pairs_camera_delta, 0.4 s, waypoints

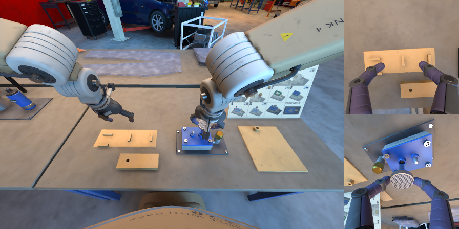R 131 42 461, 12 40 91, -93 -26 24, 44, tips 0 -30 146, 0 31 146. L -215 22 481, 0 40 91, 100 2 -1, 72, tips 0 45 146, 0 -44 147. Base. Head 0 48. Camera 517, 0 -67 -75

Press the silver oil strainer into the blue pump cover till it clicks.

R: position x=+0 y=+5 z=+2 rotation rx=-0.1 ry=-0.7 rz=+0.6 grip=-14 thumb thumb_x=+0 thumb_y=+16 thumb_z=-4 index index_x=+0 index_y=-23 index_z=-6 | L: grip=-1 thumb thumb_x=+0 thumb_y=+0 thumb_z=+0 index index_x=+0 index_y=+0 index_z=+0 | base forward=+0 left=+0 turn_left=+0.0
